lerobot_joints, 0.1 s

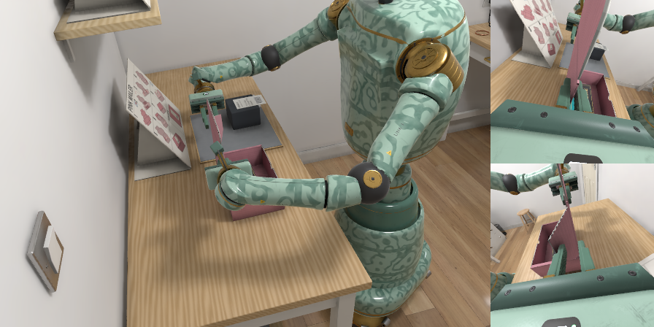R joints 58 30 -44 69 141 -83 -53, 576 -97 166, 2 94 -33, 100 -1 1, 23. L joints 59 33 -43 66 147 -90 -53, 579 133 173, 0 -95 -33, -100 0 0, 9. Torso joints 310. Base. Camera 656 1005 819, -12 -79 -60, -97 22 -9
{"right_j1.pos": 57.9, "right_j2.pos": 30.4, "right_j3.pos": -43.9, "right_j4.pos": 69.3, "right_j5.pos": 141.0, "right_j6.pos": -83.1, "right_j7.pos": -52.5, "right_grip.pos": 21, "left_j1.pos": 59.3, "left_j2.pos": 33.0, "left_j3.pos": -43.3, "left_j4.pos": 65.6, "left_j5.pos": 147.1, "left_j6.pos": -89.7, "left_j7.pos": -52.8, "left_grip.pos": 8, "t1.pos": 309.9, "forward.pos": 0.0, "left.pos": 0.0, "turn_left.pos": 0.0}

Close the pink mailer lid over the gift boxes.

{"right_j1.pos": 57.8, "right_j2.pos": 28.6, "right_j3.pos": -45.0, "right_j4.pos": 71.0, "right_j5.pos": 138.0, "right_j6.pos": -80.6, "right_j7.pos": -51.2, "right_grip.pos": 50, "left_j1.pos": 59.0, "left_j2.pos": 33.3, "left_j3.pos": -43.2, "left_j4.pos": 66.3, "left_j5.pos": 146.3, "left_j6.pos": -88.3, "left_j7.pos": -52.5, "left_grip.pos": 0, "t1.pos": 309.8, "forward.pos": 0.2, "left.pos": -0.2, "turn_left.pos": 0.0}
